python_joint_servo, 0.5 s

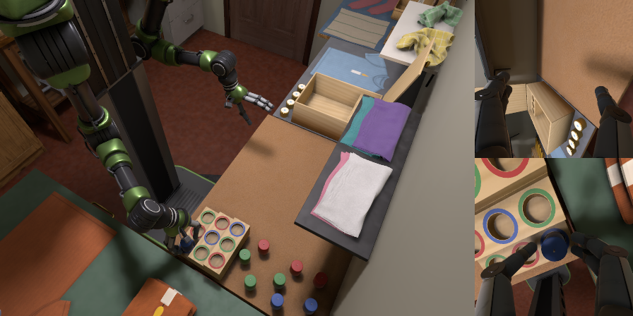R joints 26 -16 111 40 -88 80, 396 -311 876, 20 -7 -98, -34 -94 0, 52, tips 0 -35 145, 12 34 146, -12 34 146. L joints 5 -37 137 2 -82 -4, 376 213 1001, 84 0 -54, -54 0 -84, 126, tips 0 75 145, 12 -75 147, -12 -74 147. Torso joints 737. Base. Camera 757 -571 1909, -31 50 -81, 86 51 -1
right.servo_j([0.458, -0.282, 1.933, 0.702, -1.535, 1.399])
right.gripper.move(0.052)
right.move_thumb(0.000, -0.035, 0.145)
right.move_index(0.012, 0.034, 0.146)
right.move_middle(-0.012, 0.034, 0.146)
left.servo_j([0.079, -0.651, 2.384, 0.039, -1.438, -0.071])
left.gripper.move(0.126)
left.move_thumb(0.000, 0.075, 0.145)
left.move_index(0.012, -0.075, 0.147)
left.move_middle(-0.012, -0.074, 0.147)
torso.move(0.737)
base.move(0.000, 0.000, 0.000)

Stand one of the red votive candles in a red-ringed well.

right.servo_j([0.364, -0.230, 2.043, 0.681, -1.578, 1.598])
right.gripper.move(0.053)
right.move_index(0.012, 0.035, 0.146)
left.servo_j([0.079, -0.650, 2.384, 0.039, -1.439, -0.071])
left.move_thumb(0.000, 0.076, 0.145)
left.move_index(0.012, -0.074, 0.147)
left.move_middle(-0.012, -0.074, 0.146)
